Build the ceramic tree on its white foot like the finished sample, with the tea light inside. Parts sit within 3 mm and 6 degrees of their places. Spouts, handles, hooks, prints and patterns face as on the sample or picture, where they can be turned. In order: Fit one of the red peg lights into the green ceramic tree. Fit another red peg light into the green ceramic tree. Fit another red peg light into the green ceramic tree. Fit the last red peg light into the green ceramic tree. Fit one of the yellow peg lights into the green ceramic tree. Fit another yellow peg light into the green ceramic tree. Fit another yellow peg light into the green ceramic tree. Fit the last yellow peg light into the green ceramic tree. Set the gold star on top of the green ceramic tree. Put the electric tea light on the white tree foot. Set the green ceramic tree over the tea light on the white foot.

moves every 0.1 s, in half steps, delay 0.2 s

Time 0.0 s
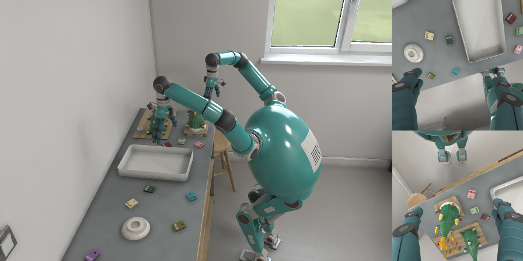C533 R518725673500600500451500413126t500425646i512574647m488574647e561690730 L462708571500600501550499587126t500575645i512426647m488426647e526687557

hold
R500494500e489508502 L500494500
R502482498e473516503 L502480498e504482501
R502466498502500500500e467510500 L504464499e506466499
R502452498502500502500e471498494 L504452499502500502500e504456499
R502442498e480486488 L502444498e501454504
R502448500e492472488 L500448498e499456504
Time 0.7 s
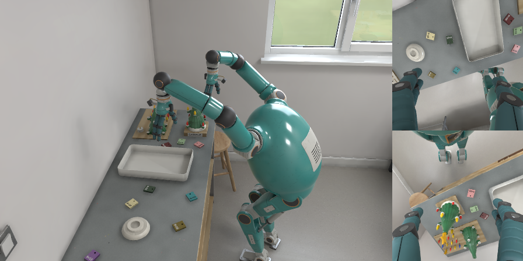C533 R518717673499600500451500413126t500425646i512574647m488574647e555691730 L463700570499600501550499587126t500575645i512426647m488426647e526680557

R500454500e503460493 L500454500e500458500
R500460500e507458493 L500460500e501458494
R500460500e509458494 L500460500e499458494
R498464500e509460496 L498464502e499460494
R496478501e508468500 L495476503e500462490
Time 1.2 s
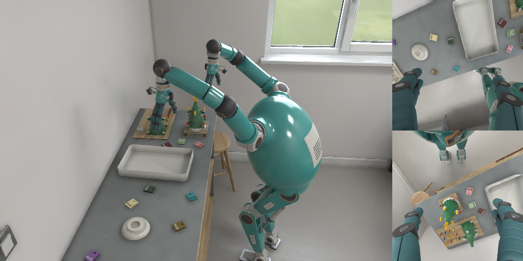C533 R519705673499600500451500413126t500425646i512574647m488574647e555684728 L463688570499600502550499587126t500575645i512426647m488426647e526670558

R495496503498500498500e504486503 L493494503498500498500e497478493
R495504503 L493504503
hold
hold
hold
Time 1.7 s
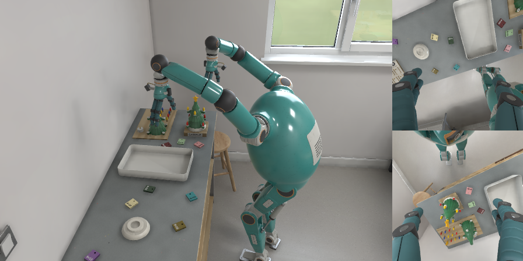C533 R518702673501600500451500413126t500425646i512574647m488574647e556678728 L462685571500600501550499587126t500575645i512426647m488426647e525663556

hold
B500499503
B501498511
B501497520
B501496529
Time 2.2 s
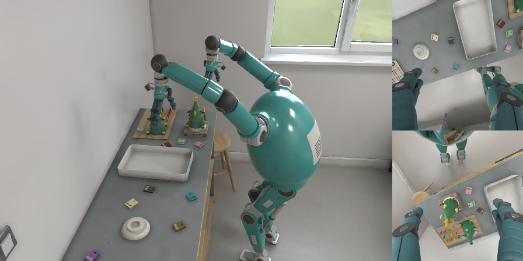C533 R518702673500600500452500413126t500425646i512574647m488574647e556678728 L462685570500600501549499587126t500575645i512426647m488426647e526663556

B502494538
B503493546
B503492553
B503491558
B504490565
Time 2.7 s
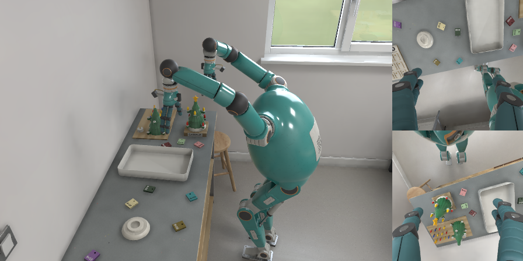C533 R514702664500600500464500407126t500425646i512574647m488574647e546677724 L474685554500600501537499593126t500575645i512426647m488426647e537663550

B504489570
B504489574
B505488578
B505488580
B505488580
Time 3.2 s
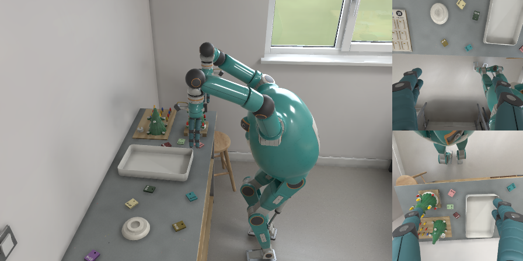C533 R511702644500600500493500400126t500425646i512574647m488574647e522677709 L504685527499600501508499600126t500575645i512426647m488426647e567663541

B505488581
B505488580
B504488578
B504488575
B504489571
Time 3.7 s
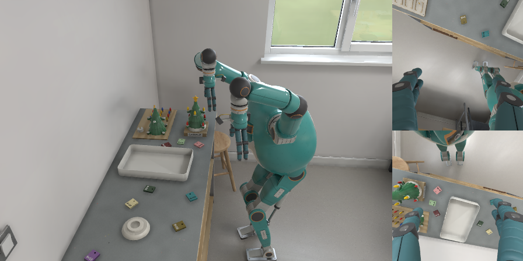C533 R513702622500600500523500403126t500425646i512574647m488574647e505677688 L542685509499600501478499597126t500575645i512426647m488426647e598663542

B504490566
B504491560
B503492554
B502493547
B502494538
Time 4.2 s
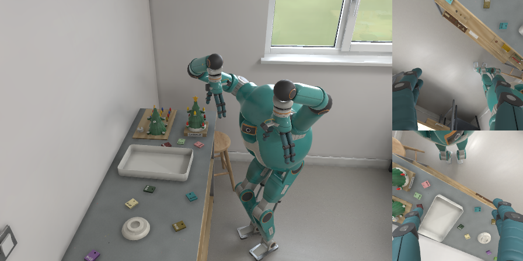C533 R520702607500600500546500411126t500425646i512574647m488574647e496677669 L575685504499600501455499589126t500575645i512426647m488426647e622663549

B502495530
B501496521
B500498513
hold
hold
